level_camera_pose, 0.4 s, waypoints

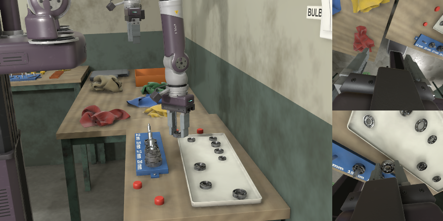R 25 397 1118, 0 100 -1, 78 -1 -63, 36. L -133 140 1511, 0 100 1, 27 1 -96, 94. Base. Camera 473, -1 28 96, 100 4 0
R506599529500600499578499437036 L467535628500600501527501404094 B500500500

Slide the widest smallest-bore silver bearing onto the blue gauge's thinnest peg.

R489597552500600500578500437024 L467535628500600501527500404094
